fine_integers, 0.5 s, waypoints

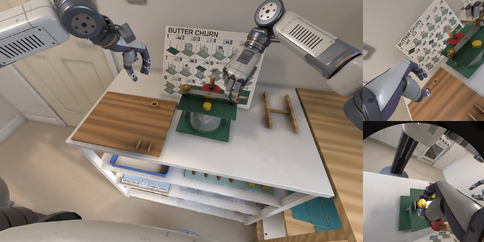R 558 -76 180, 0 0 -100, -84 54 0, 22, tips 15 29 124, 24 66 125, 6 66 126, -10 40 62, -21 39 55. L 531 240 232, 0 0 -100, -95 32 0, 30, tips 15 -24 124, 24 -69 125, 6 -70 126, -10 -40 66, -21 -39 59. Base. Head 12 51. Camera 124 16 532, 62 13 -77, 21 -98 0
55799,-7636,17970,14985,-27568,-40,2221,1509,2869,12371,2362,6558,12515,598,6622,12568,-976,3996,6161,-2061,3924,5525,53134,24035,23160,18346,-25478,4,3044,1492,-2422,12406,2354,-6949,12493,632,-6982,12552,-951,-4008,6583,-2138,-3945,5922,0,0,0,2084,8824

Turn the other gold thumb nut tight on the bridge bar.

55837,-7766,17813,2843,-31238,14,660,1609,4369,11971,2264,5769,12316,598,5522,12168,-968,4084,5702,-2101,4030,5215,53171,24022,23139,18344,-25476,-2,3072,1528,-2458,12408,2352,-6955,12491,630,-6965,12533,-950,-3981,6529,-2124,-3945,5926,0,-9,1,2084,8824
